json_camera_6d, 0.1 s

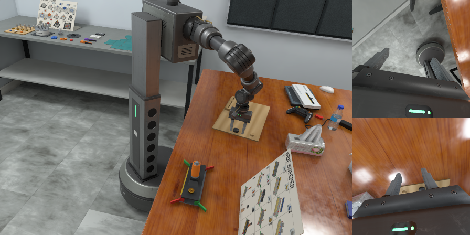R 325 67 1567, -7 85 52, -92 -25 28, 52. L -15 -655 2307, -7 85 53, 55 47 -69, 110. Base. Camera 975, 7 -85 -53
{"right": {"position": [0.325, 0.067, 1.567], "rotation": [-0.375, 0.463, -0.803, -0.924, -0.254, 0.285], "gripper": 0.052}, "left": {"position": [-0.015, -0.655, 2.307], "rotation": [0.832, -0.241, 0.500, 0.550, 0.474, -0.688], "gripper": 0.110}, "base": [0.000, 0.000, 0.000]}

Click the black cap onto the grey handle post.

{"right": {"position": [0.353, 0.057, 1.615], "rotation": [-0.368, 0.465, -0.805, -0.927, -0.251, 0.279], "gripper": 0.052}, "left": {"position": [-0.015, -0.655, 2.308], "rotation": [0.832, -0.240, 0.500, 0.550, 0.474, -0.688], "gripper": 0.110}, "base": [0.000, 0.000, 0.000]}
